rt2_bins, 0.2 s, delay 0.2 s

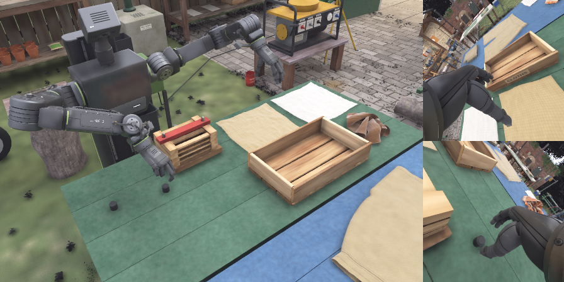R 505 -45 74, 0 0 -100, 94 34 0, 53, tips 12 7 105, 20 72 106, 5 73 105, -8 33 56, -18 33 50. L 477 455 251, 0 -1 -100, -98 -21 0, 81, tips 13 10 103, 18 -89 104, 3 -90 105, -11 -90 102, -24 -88 86. Base. Camera 1329 -387 858, -67 44 -60, 59 80 -6

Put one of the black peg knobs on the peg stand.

0 128 128 128 128 128 128 108 127 116 129 129 132 128 128 131 129 128 128 130 128 128 130 128 128 128 128 128 128 0 128 128 128 128 128 128 128 128 128 128 128 128 128 128 128 128 128 128
